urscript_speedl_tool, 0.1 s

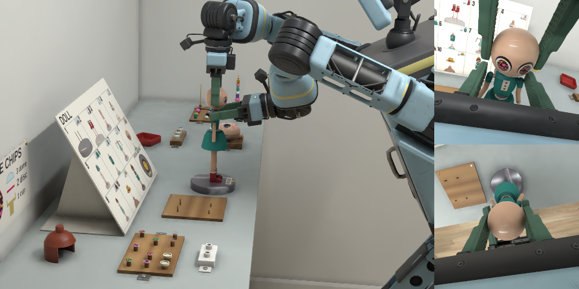R 12 414 1768, 0 100 0, 7 0 100, 55. L 13 453 1767, -97 22 10, 10 0 99, 61. Base. Camera 657, 1 29 96, 100 -4 0

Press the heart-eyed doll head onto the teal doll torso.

speedl(in_tool([0.002, 0.003, -0.044, 0.00, 0.00, 0.00]), a=5) # right
rq_move(149) # right
speedl(in_tool([0.000, 0.000, 0.000, 0.00, 0.00, 0.00]), a=5) # left
rq_move(114) # left
set_base([0.000, 0.000, 0.00])
